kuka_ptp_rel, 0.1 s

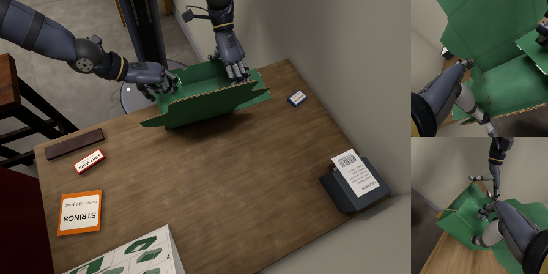R joints 90 33 -139 101 57 8 -1, 463 -63 90, 25 20 -95, -4 98 20, 45, tips 15 16 124, 24 77 125, 6 77 125, -10 40 66, -21 39 60. L joints -4 18 -25 117 -6 -67 39, 454 139 65, 11 -10 -99, -99 -7 -10, 96, tips 15 36 106, 21 -129 107, 4 -131 108, -13 -130 105, -31 -125 84. Torso joints 803. Base. Camera 844 -111 631, -35 19 -92, 39 92 5

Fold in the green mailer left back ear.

R: GRIP(47.5)
L: PTP_REL {A1 0.14, A2 -0.02, A3 0.06, A4 -0.12, A5 0.32, A6 -0.14, A7 -0.06}
